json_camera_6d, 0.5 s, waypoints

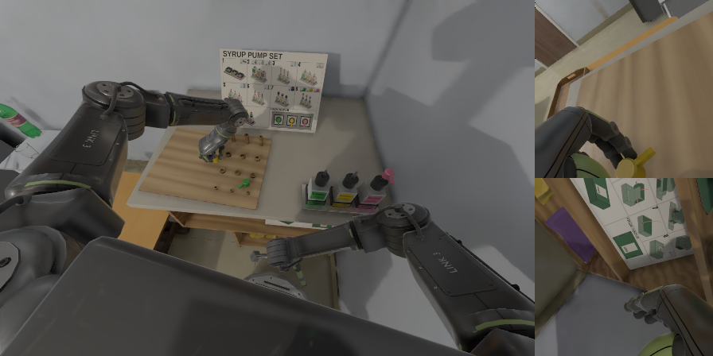R 135 311 682, 44 83 35, 29 -50 82, 96, tips 15 -12 123, 21 106 124, 4 106 125, -13 107 122, -28 104 102. L -199 -79 747, 1 56 83, 98 -18 10, 18, tips 15 -31 124, 24 -64 125, 7 -63 125, -9 -40 61, -21 -40 55. Base. Head 16 56. Camera 1427, 0 -55 -83
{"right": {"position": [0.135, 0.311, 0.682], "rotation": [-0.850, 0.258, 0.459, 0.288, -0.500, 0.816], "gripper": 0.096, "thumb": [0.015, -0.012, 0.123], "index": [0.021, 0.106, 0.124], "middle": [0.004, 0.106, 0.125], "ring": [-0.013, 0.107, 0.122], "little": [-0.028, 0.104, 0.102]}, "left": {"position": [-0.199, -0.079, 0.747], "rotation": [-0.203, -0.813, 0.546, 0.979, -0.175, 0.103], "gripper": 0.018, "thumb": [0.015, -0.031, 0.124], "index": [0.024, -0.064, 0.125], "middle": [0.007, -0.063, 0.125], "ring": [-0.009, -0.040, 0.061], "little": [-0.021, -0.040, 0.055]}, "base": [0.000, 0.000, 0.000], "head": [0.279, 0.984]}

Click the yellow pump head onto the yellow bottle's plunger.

{"right": {"position": [0.135, 0.311, 0.682], "rotation": [-0.851, 0.258, 0.458, 0.288, -0.501, 0.816], "gripper": 0.096, "thumb": [0.015, -0.012, 0.123], "index": [0.021, 0.106, 0.124], "middle": [0.004, 0.106, 0.125], "ring": [-0.013, 0.107, 0.122], "little": [-0.028, 0.104, 0.102]}, "left": {"position": [-0.130, -0.094, 0.678], "rotation": [0.437, -0.746, 0.502, 0.899, 0.357, -0.253], "gripper": 0.003, "thumb": [0.017, -0.050, 0.117], "index": [0.022, -0.053, 0.122], "middle": [0.006, -0.054, 0.121], "ring": [-0.009, -0.041, 0.057], "little": [-0.021, -0.041, 0.052]}, "base": [0.000, 0.000, 0.000], "head": [0.281, 0.983]}
